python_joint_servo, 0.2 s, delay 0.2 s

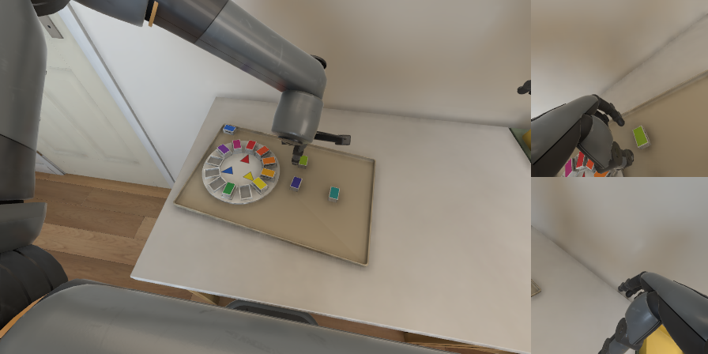R joints 2 88 21 118 81 -78 28, 518 -419 1025, 0 0 -100, 100 0 0, 96, tips 17 -13 122, 29 106 123, 6 107 125, -18 107 121. L joints 119 40 -116 105 -107 53 -78, 521 0 833, 1 0 -100, -100 -7 -1, 26, tips 17 -17 123, 26 -76 125, 6 -44 75, -13 -40 66. Torso joints 531. Camera 121 11 1275, 57 10 -82, 17 -99 0
right.servo_j([0.031, 1.537, 0.365, 2.057, 1.421, -1.367, 0.495])
right.gripper.move(0.096)
right.move_thumb(0.017, -0.013, 0.122)
right.move_index(0.029, 0.106, 0.123)
right.move_middle(0.006, 0.107, 0.125)
right.move_ring(-0.018, 0.107, 0.121)
left.servo_j([2.074, 0.696, -2.022, 1.832, -1.872, 0.929, -1.364])
left.gripper.move(0.026)
left.move_thumb(0.017, -0.017, 0.123)
left.move_index(0.026, -0.076, 0.125)
left.move_middle(0.006, -0.044, 0.075)
left.move_ring(-0.013, -0.040, 0.066)
torso.move(0.531)

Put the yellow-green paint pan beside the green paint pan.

right.servo_j([0.031, 1.536, 0.366, 2.057, 1.421, -1.367, 0.494])
left.servo_j([2.060, 0.625, -1.993, 1.792, -1.867, 0.956, -1.327])
left.move_middle(0.006, -0.044, 0.074)
